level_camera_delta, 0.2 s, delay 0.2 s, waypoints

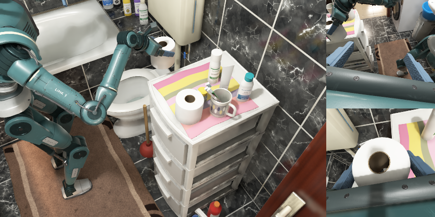R -5 797 964, 64 59 49, 60 1 -80, 100. L -366 662 1121, 31 49 -81, -95 25 -21, 110. Camera 1844, -1 78 62, 100 1 0

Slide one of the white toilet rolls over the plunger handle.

R433482568500471499499 L500500500
